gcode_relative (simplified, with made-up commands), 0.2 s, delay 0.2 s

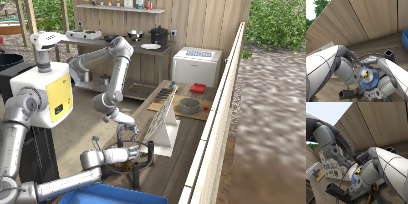R 525 -117 152, -10 91 -39, 99 11 0, 97, tips 10 0 133, 25 113 135, 6 114 135, -11 114 131. L 537 -113 203, 0 0 -100, -89 -45 0, 31, tips 15 -26 134, 28 -74 136, 6 -72 135, -11 -44 68. Base. Camera 875 -1102 933, -19 87 -45, 97 23 3

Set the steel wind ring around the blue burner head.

T1 G91 G1 X0.0 Y0.0 Z0.0 A0.0 B0.0 C0.0 S103.5
T2 G91 G1 X0.2 Y-0.7 Z0.2 A0.0 B0.0 C0.0 S34.8
T2 M100 (ring) 0.0 0.0 1.3
